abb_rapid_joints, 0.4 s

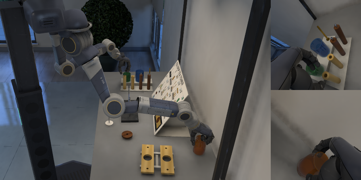R joints 51 36 -36 48 30 -43 -16, 562 -483 75, 0 -1 -100, 97 -25 0, 49, tips 15 16 124, 24 79 125, 6 81 125, -10 40 61, -21 40 55. L joints -9 10 17 90 -8 -63 8, 517 256 137, 0 0 -100, -96 -26 0, 34, tips 15 -22 124, 24 -71 125, 6 -71 125, -10 -40 66, -21 -39 60. Torso joints 672. Base. Camera -195 -1211 939, 41 76 -50, 88 -47 2
T_ROB_R: MoveAbsJ [51.5,36.3,-35.8,47.8,29.7,-43.1,-15.5], vmax, fine, tool0;
T_ROB_R: g_MoveTo 49.3;
T_ROB_R: Set_thumb [15.1,15.7,124.3];
T_ROB_R: Set_index [24.3,79.0,125.2];
T_ROB_R: Set_middle [6.3,80.8,125.1];
T_ROB_R: Set_ring [-9.8,39.9,60.8];
T_ROB_R: Set_little [-20.9,40.1,55.0];
T_ROB_L: MoveAbsJ [-9.0,9.9,17.0,90.5,-7.5,-63.1,7.7], vmax, fine, tool0;
T_ROB_L: g_MoveTo 34.2;
T_ROB_L: Set_thumb [15.1,-22.2,124.0];
T_ROB_L: Set_index [23.8,-71.4,125.1];
T_ROB_L: Set_middle [5.8,-71.3,124.8];
T_ROB_L: Set_ring [-10.1,-40.2,66.3];
T_ROB_L: Set_little [-20.9,-39.1,59.5];
Set_torso [672.3];
Set_base [0.0,0.0,0.0];

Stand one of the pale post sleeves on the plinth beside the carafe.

T_ROB_R: MoveAbsJ [60.4,23.7,-40.3,76.1,22.8,-58.1,-13.6], vmax, fine, tool0;
T_ROB_R: g_MoveTo 34.4;
T_ROB_R: Set_thumb [16.2,34.4,121.4];
T_ROB_R: Set_index [23.0,70.1,124.2];
T_ROB_R: Set_middle [6.3,70.7,123.2];
T_ROB_R: Set_ring [-9.7,40.8,56.9];
T_ROB_R: Set_little [-21.3,41.0,51.6];
T_ROB_L: MoveAbsJ [-9.0,9.9,17.0,90.5,-7.5,-63.2,7.6], vmax, fine, tool0;
T_ROB_L: g_MoveTo 34.6;
T_ROB_L: Set_thumb [15.3,-21.9,124.1];
T_ROB_L: Set_index [23.8,-71.0,125.2];
T_ROB_L: Set_middle [5.8,-71.5,124.9];
T_ROB_L: Set_ring [-10.2,-40.3,66.5];
T_ROB_L: Set_little [-21.3,-39.2,59.8];
Set_base [0.0,-0.1,0.0];
